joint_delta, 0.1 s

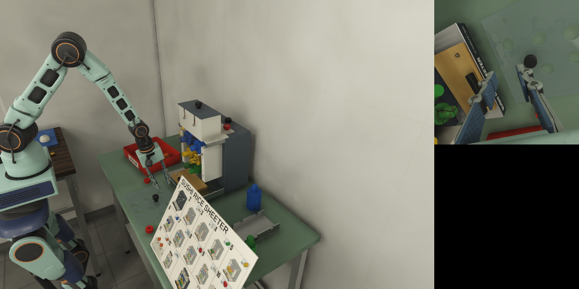R joints 24 36 9 121 -17 10 -84, 486 -122 104, 24 -3 -97, -97 11 -24, 37. Torso joints 436. Base. Camera 148 -1110 841, 47 74 -48, 84 -54 0

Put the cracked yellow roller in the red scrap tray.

R479479468543502383521500 B500500500
